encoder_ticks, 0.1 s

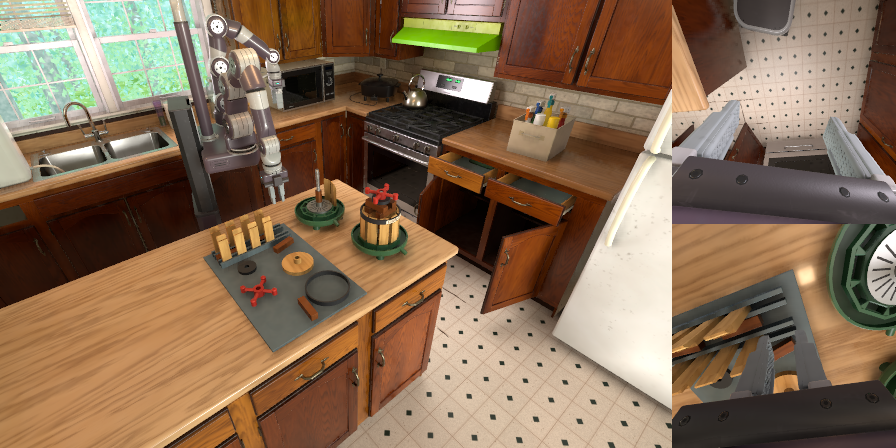R joints 76 12 31 121 3 15 4, 127 -453 1087, 1 0 -100, 99 10 1, 26. L joints 0 2 -8 134 1 51 -1, 319 186 1272, 0 -1 -100, 1 100 -1, 94. Torso joints 895. Base. Camera -99 -1649 1777, 30 77 -57, 92 -38 -3
2918,2189,2405,3430,2084,2216,2098,26,2049,2073,1961,3575,2054,2629,2036,94,895,0,0,2048

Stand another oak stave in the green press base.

3011,2182,2413,3449,2045,2200,2384,26,2048,2072,1961,3575,2054,2628,2036,94,895,0,0,2048
